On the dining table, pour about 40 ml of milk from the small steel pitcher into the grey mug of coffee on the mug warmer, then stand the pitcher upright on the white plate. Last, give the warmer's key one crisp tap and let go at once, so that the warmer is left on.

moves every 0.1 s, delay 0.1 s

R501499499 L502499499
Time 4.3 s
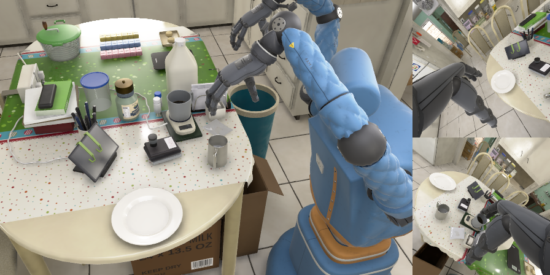C541 R543662553500600500403500478096t517487622i529606624m506607625r482607621e621655596 L521645444500600500597500523096t517513622i529394623m506393625r482393621e585634393

R502496499e496499502 L502496499e495502501
R503490500e492497506 L504489500e490502502
R504482500500500501500e491490508 L504482500500500501500e489499503
R504476500e492483507 L504476500e490494506
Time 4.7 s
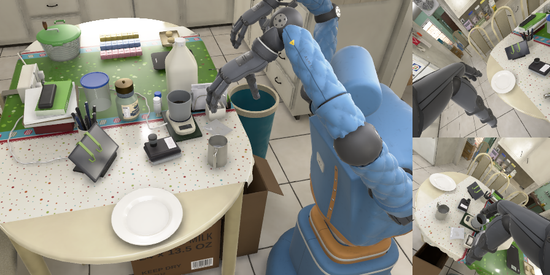C541 R543660553500600500403500477096t517487622i529606624m506607625r482607621e619655597 L521643444500600500597500523096t517513622i529394623m506393625r482393621e583634394

R503472499e493477504 L503472499e493491510
R502474499e495476502 L502474499e495489511
R501477499e496477502 L501477499e497489509
R501478499e497478502 L501480499e498488507
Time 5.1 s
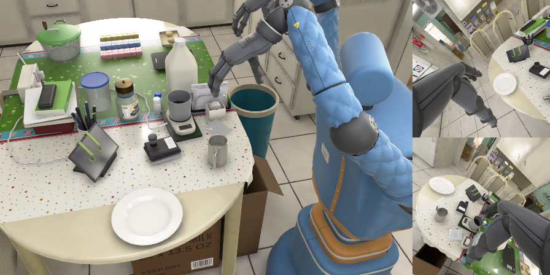C541 R544648553500600500403500478096t517487622i529606624m506607625r482607621e617646599 L522630445499600500597501523096t517513622i529394623m506393625r482393621e581630397

R501479499e498478502 L501480499e499488507
R501479499e498478502 L501479499e499488508
R500479499e498477502 L500479499e499488509
R500479499e497477501 L499480498e498489509
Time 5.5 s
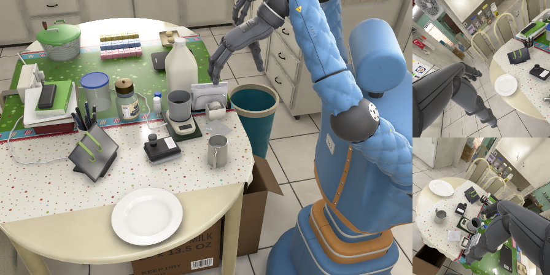C541 R544640553500600500403500477096t517487622i529606624m506607625r482607621e617636600 L522622445500600500597500523096t517513622i529394623m506393625r482393621e580624400

R499482498e496480502 L499484498e497491507
R499489498500500500500e495486504 L499490498e497493503
Re495494503 L500497499500500500500
R501499499 L501499499
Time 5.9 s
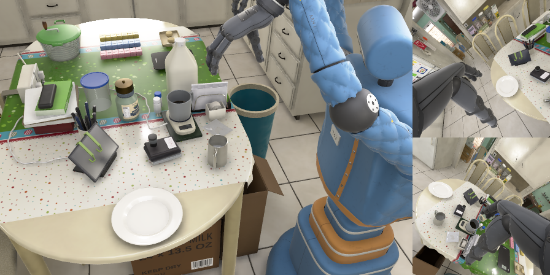C541 R543633553500600500403500478096t517487622i529606623m506607625r482607621e616628601 L521616444500600500597500523096t517513622i529394623m506393625r482393621e580620403

hold
R502497499500500500500 L502497499
hold
R501500498
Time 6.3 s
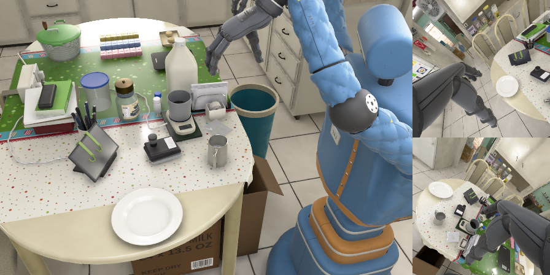C541 R543634552500600500403500478096t517487622i529606623m506607625r482607621e615628601 L521616444500600500597500523096t517513622i529394623m506393625r482393621e579620402

R498507496498499499500
R494516493496498498500
R489527490494497498500
R486536487492496497500
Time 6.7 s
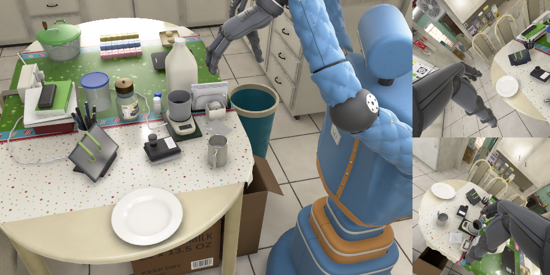C541 R541637551502600497403501476096t517487622i529606623m506607625r482607621e613630603 L521616444500600500597500523096t517513622i529394623m506393625r482393621e579619403

R485540485490496496500
R484542484490495496500
R484542484490495496500
R483542484490495496500
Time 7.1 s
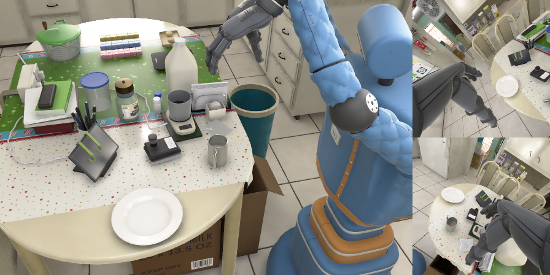C541 R533658543510598482405503468096t517487622i529606623m506607625r482607621e604643607 L521616445500600500597500523096t517513622i529394623m506393625r482393621e579619403

R483542484490496497500e478536503
R484543484490496497500e483531501
R484543484490495496500e486525500
R484543484490495496500
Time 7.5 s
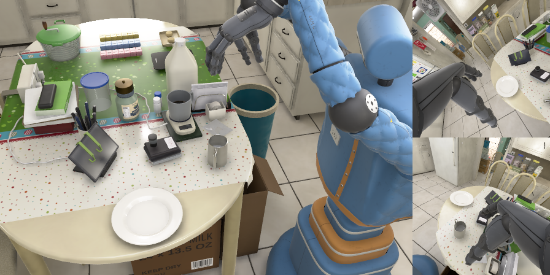C541 R526677536518593468408504461096t517487622i529606623m506607625r482607621e595658609 L521616444500600500597500523096t517513622i529394623m506393625r482393621e579620403

R484543484490496496500
R483543484491496497500
R483543484491496497500
R484543484490496496500
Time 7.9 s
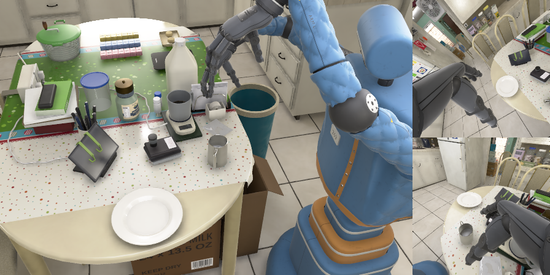C541 R519694529525587457411504455096t517487622i529606623m506607625r482607621e588672607 L521616444500600500597500523096t517513622i529394623m506393625r482393621e579620403

R484543484490495496500
R484542484490495497500
R484540485491496497500
R487535487493497497500
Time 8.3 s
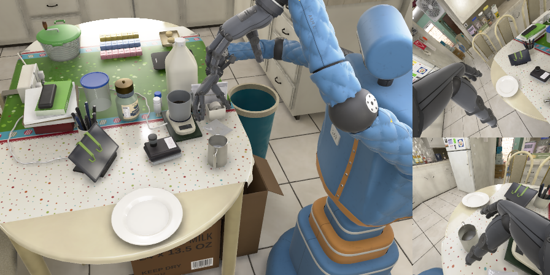C541 R510716521535576446415501447096t517487622i529606623m506607625r482607621e580692600 L521616445500600500597500523096t517513622i529394623m506393625r482393621e579620403

R491525490495498498500
R495515493496498499500
R498506497
hold
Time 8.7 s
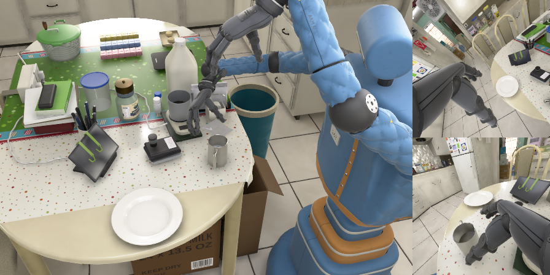C541 R507726517540570441417500444096t517487622i529606623m506607625r482607621e576703593 L521616444500600500597500523096t517513622i529394623m506393625r482393621e579619403

hold
hold
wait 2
R502496499
hold
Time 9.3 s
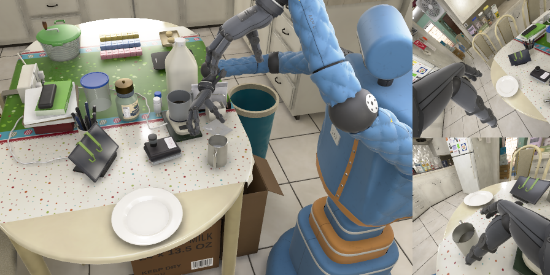C541 R506726517540571441417500444096t517487622i529606623m506607625r482607621e576704593 L521616444500600500597500523096t517513622i529394623m506393625r482393621e580619403

hold
hold
R504504496
R506510491
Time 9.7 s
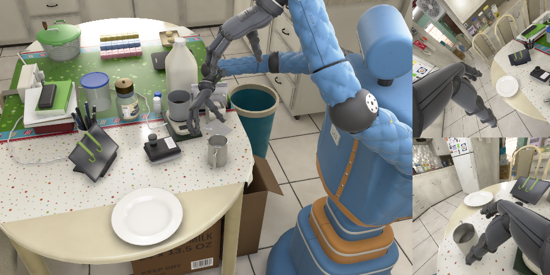C541 R507726517540571441417500444096t517487622i529606623m506607625r482607621e576704593 L521616444500600500597500523096t517513622i529394623m506393625r482393621e579619403

R509517486
R511521483
R511522483
R510519484
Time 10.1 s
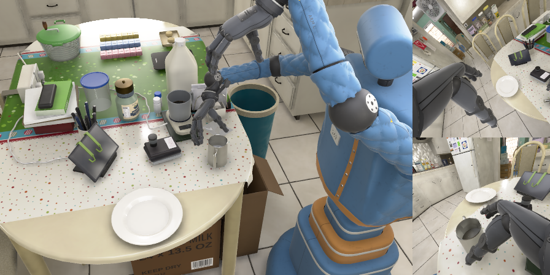C541 R510735511540571441417500444096t517487622i529606623m506607625r482607621e578707592 L521616444500600500597500523096t517513622i529394623m506393625r482393621e579619403

R509515486
R509512488
R508510490
R507508491
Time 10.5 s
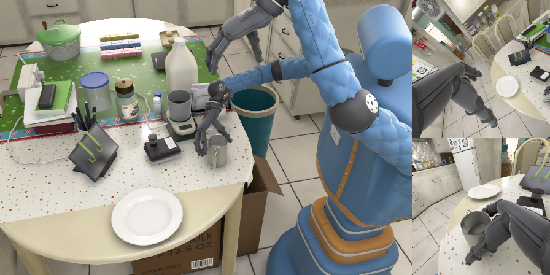C541 R514742505540571441417500444096t517487622i529606623m506607625r482607621e579711590 L521616444500600500597500523096t517513622i529394623m506393625r482393621e579619403

R504504495
hold
hold
Rt500504501i500496501m500495500r500495500
hold
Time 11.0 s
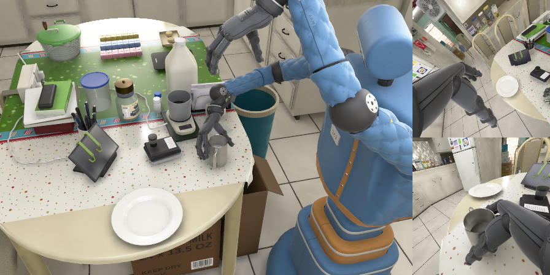C541 R515744504540571441417500444096t517487622i529606623m506607625r482607621e580712589 L521616444500600500597500523096t517513622i529394623m506393625r482393621e579619403

Ri500495501m500495500r500495500
Rt500507501i499494500m500495500r500495500
Rt500508501m500495500r500495500
Ri500496500m500495500r500495500
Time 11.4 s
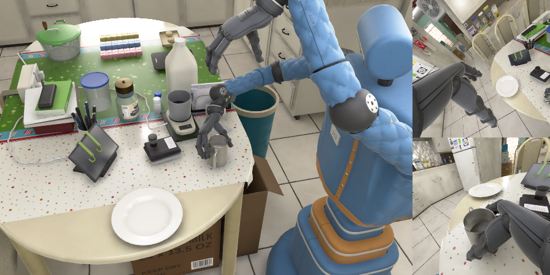C541 R515744504540571441417500444090t517493623i528599625m506600625r483600621e580712589 L521616444500600500597500523096t517513622i529394623m506393625r482393621e579619403

Rt500504500i500495500m500495500r500495500
Rt500503500i499495500m500495500r500495500
Rt500503500i500495500m500495500r500495500
Rt500504500i500495500m500495500r500495500
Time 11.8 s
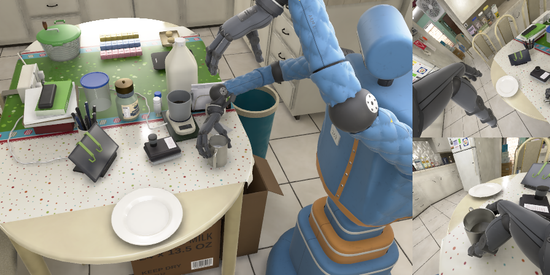C541 R515744504540571441417500444076t517500624i528592625m506594625r483593621e580712589 L521616444500600500597500523096t517513622i529394623m506393625r482393621e579619403

Ri500495500m500495500r500495500
Rt500503500i500495500m500499500r500495500
Rt499499500i500499500m500501500r500495500
Rt500511500i500494500m500496500
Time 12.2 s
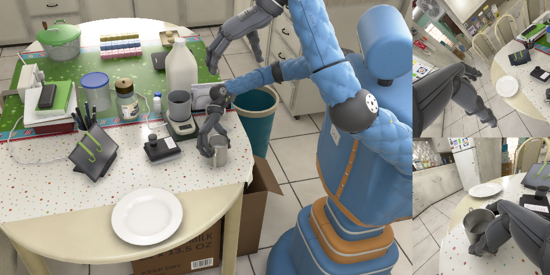C541 R515744504540571441417500444069t517504624i527587625m506590625r484586621e580712589 L521616444500600500597500523096t517513622i529394623m506393625r482393621e579619403

Rt501525498i499487499m500492499r500497500
Rt502536496i499481499m500489499r500495500
R501493499t502534496
R501483499t502535494i498479498m500487499r500494500
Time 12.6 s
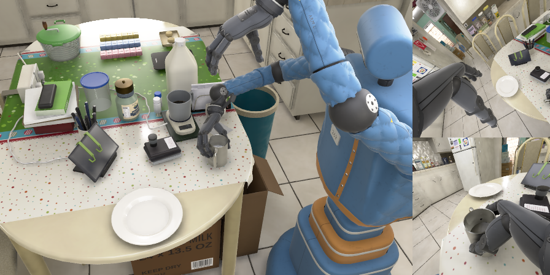C541 R515743504540571441417500444064t517507624i527585625m506589624r484585621e580712589 L521616444500600500597500523096t517513622i529394623m506393625r482393621e579619403

R500476499500501500500
R501473500
R501479500t503535494
hold
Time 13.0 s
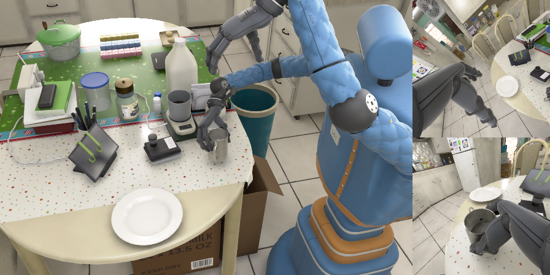C541 R515735504539571441417500445063t516507624i527585625m506589625r484585621e579709591 L521616445500600500597500523096t517513622i529394623m506393625r482393621e579619403

R501496499
hold
hold
hold
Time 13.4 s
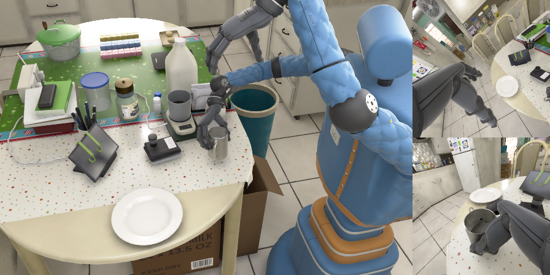C541 R515734504539571441417500445063t516507624i527585625m506589625r484585621e578708591 L521616444500600500597500523096t517513622i529394623m506393625r482393621e579619403

R500497503501503500500
R500495506502507499500
R500493509503511499500t504535494
R500493512504515498500
